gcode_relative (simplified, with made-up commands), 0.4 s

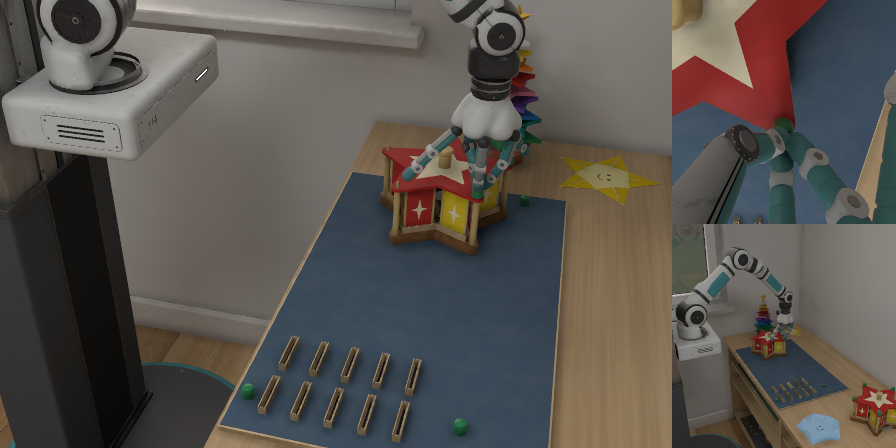R 631 143 912, 0 0 -100, 62 -78 0, 0, tips 0 -6 146, 109 -36 132, 6 5 149, -6 5 149, -112 -36 130. Base. Camera 691 -1012 1561, -21 81 -54, 97 25 0

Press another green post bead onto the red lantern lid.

G91 G1 X-1.1 Y-0.3 Z-12.3 A0.0 B0.0 C0.0 S12.3
M100 (thumb) 0.0 5.6 -3.6
M100 (index) -7.9 3.2 7.5
M100 (middle) -3.6 -4.2 -4.1
M100 (ring) 3.6 -5.3 -2.1
M100 (little) 7.1 2.6 5.9
